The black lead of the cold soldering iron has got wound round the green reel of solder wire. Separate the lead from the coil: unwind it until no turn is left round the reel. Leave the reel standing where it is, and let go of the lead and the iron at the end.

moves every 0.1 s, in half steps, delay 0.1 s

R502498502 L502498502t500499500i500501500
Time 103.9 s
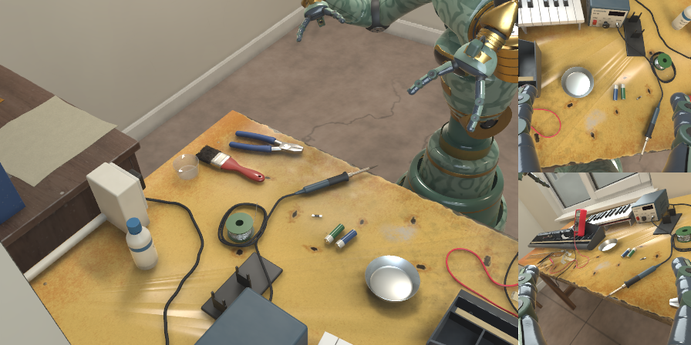C545 R519639497505507400407537498083t500451596i500549597e562670567 L555616396444573461430485570083t500550596i500451597e630609383

L493504503t500490500i500512500
L475514507500500498500t500488500
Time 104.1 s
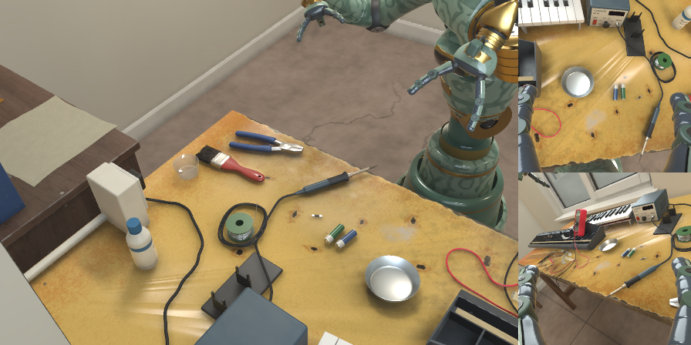C545 R519639497505507400407537498083t500451596i500549597e563670567 L555616396445573461430485570083t500549596i500451597e630609383

L452528513500502498500t500489500i500511500
L435542520499502496500t500492499i500510499
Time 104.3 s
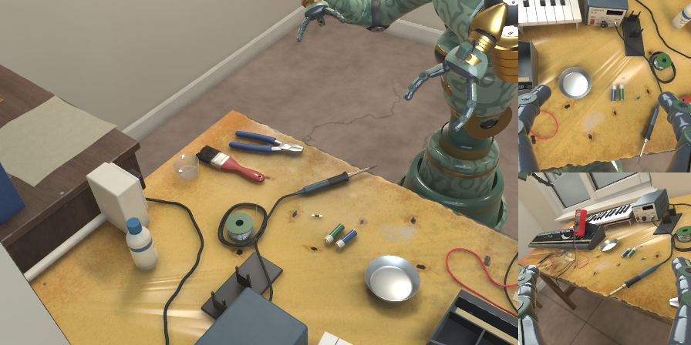C545 R519639497505507400407537498083t500450596i500549597e562670567 L551618396445574461430485570067t500540597i500461597e626609382

L426552526499502496500t500494500i500511500
L420558527500502498500t500495500i500511500e339616479
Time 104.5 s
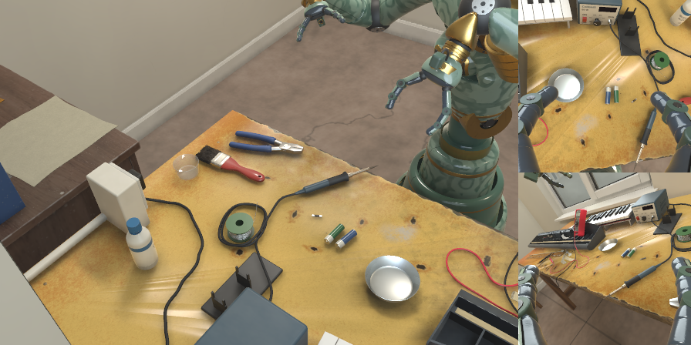C545 R519639497505507400407537498083t500450596i500549597e562670567 L543623399446575461431487571058t500535596i500466597e615611378

L418560528502502498500t500495500i500512500e363596507
L418558532499504496500t500494500i500511500e397558517
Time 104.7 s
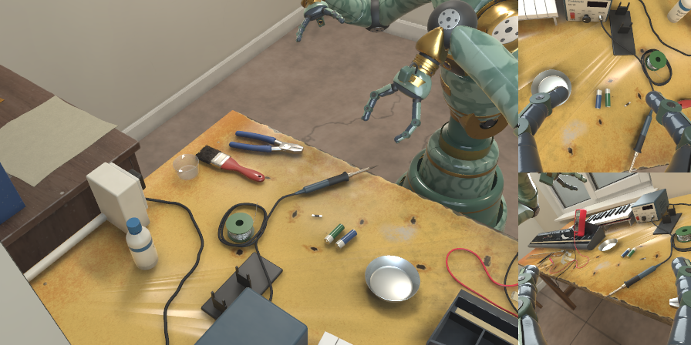C545 R519639497505507400407537498083t500450596i500549597e562670567 L537628401446575462431487571051t500533597i500471597e598623375

L421560533497504496500t500493500i500505500e419534521
L421562533499504496500t500492500i500505500e424534528
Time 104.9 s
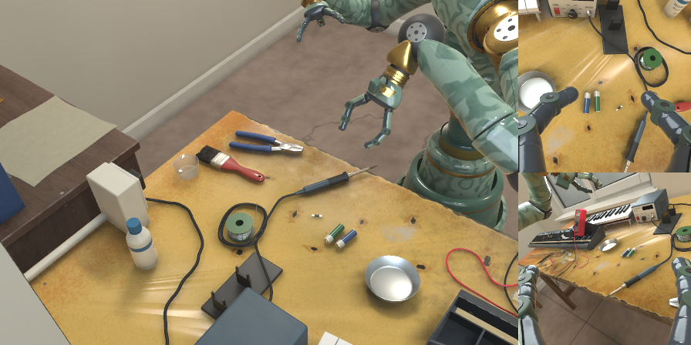C545 R519639497505507400407537498083t500450596i500549597e563670567 L526637405447576462432489572038t500529596i500479597e587630377

L421562533499504494500t500490500e429538532
L423564533499504494500t500496499i500509498e435528533
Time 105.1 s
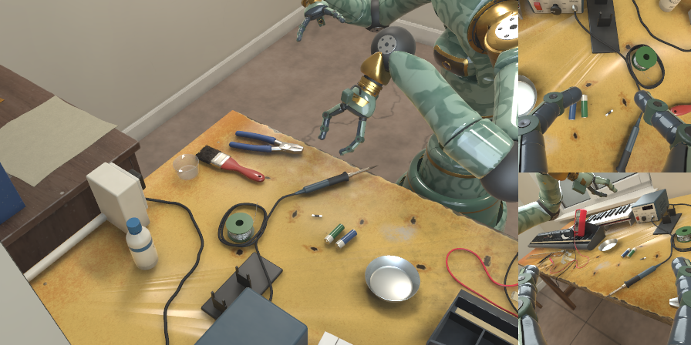C545 R519639497505507400407537498083t500450596i500549597e563670567 L517643408448577463433490573032t500524597i500481597e579633380

L425566534499504494500t500485495i500524490e440526536
L427566536499504494500t500494499i500508498
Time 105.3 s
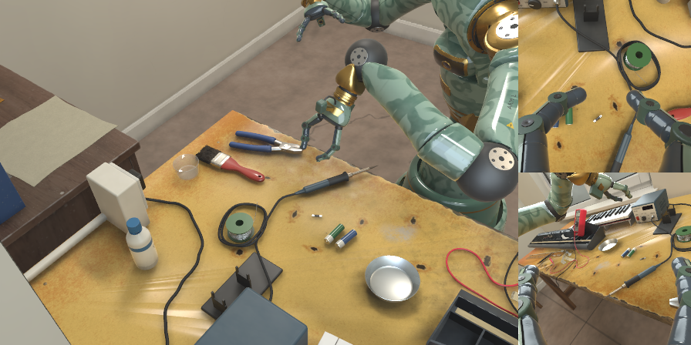C545 R519639497505507400407537498083t500450596i500549597e563670567 L510649411449578463433492574026t500520596i500483597e572637383

L427568536499504494500t500500501i500494502
L427568536499504494500
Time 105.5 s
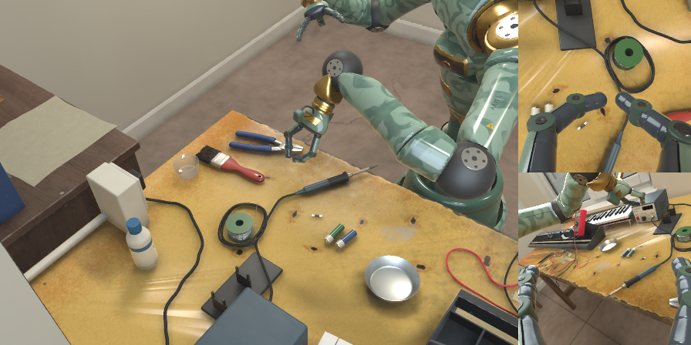C545 R519639497505507400407537498083t500450596i500549597e563670567 L502656414451579463434494575005t500512594i500496592e566640387

L429568536499504494500
L429568536501504494500i500495501
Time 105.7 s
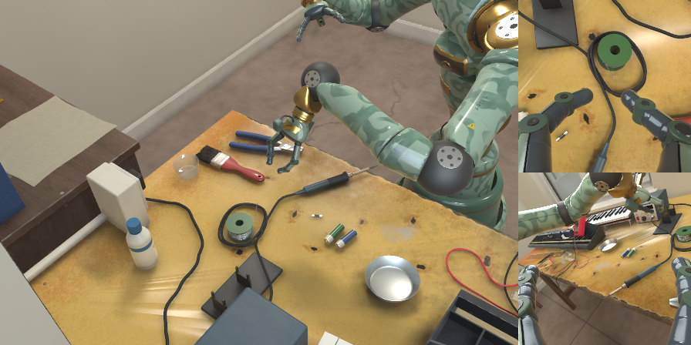C545 R519639497505507400407537498083t500450596i500549597e563670567 L492665419453580464435496576020t500517596i500486596e560643392

L433566535501504494500
L437562532499504494500
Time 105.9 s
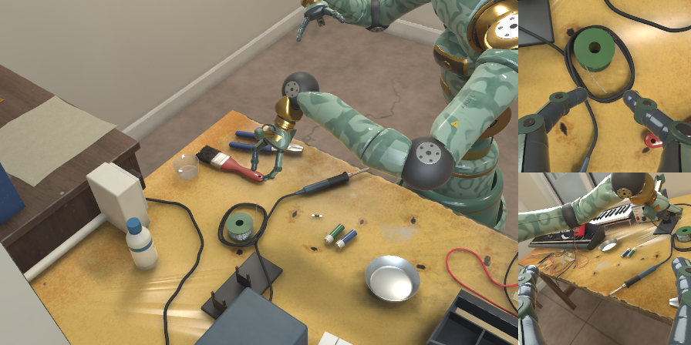C545 R519639497505507400407537498083t500450596i500549597e563670567 L485673423454582465436498577023t500518596i500483597e555646398

L450550526499504496500
L465534519
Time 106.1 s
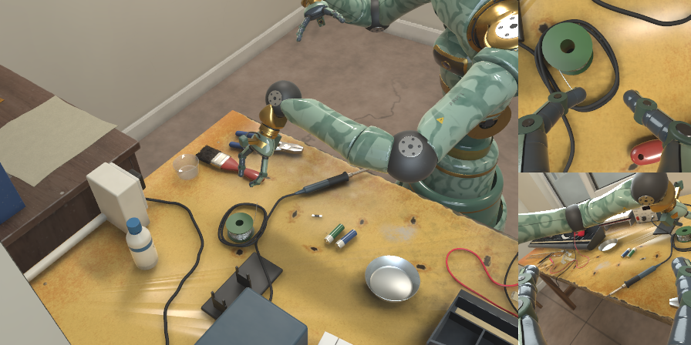C545 R519639497505507400407537498083t500450596i500549597e563670567 L479678425455582465437499578024t500518596i500483597e551648405

L481518510500502500500
L493506503
